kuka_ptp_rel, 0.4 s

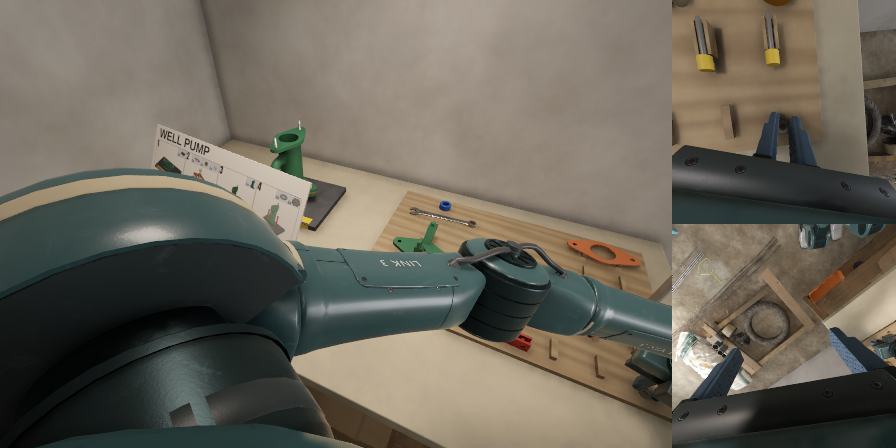R joints -4 119 20 109 122 -93 26, 356 -382 371, 0 0 -100, 0 100 0, 110. L joints 70 -11 -87 34 -125 66 60, 618 -35 25, 34 5 -94, 15 -99 0, 14. Torso joints 421. Base. Head 54 40. Camera 79 69 559, 45 62 -64, 81 -58 0

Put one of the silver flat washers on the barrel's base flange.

L: PTP_REL {A1 2.07, A2 1.98, A3 0.56, A4 4.81, A5 0.53, A6 3.19, A7 1.50}
L: GRIP(10.2)
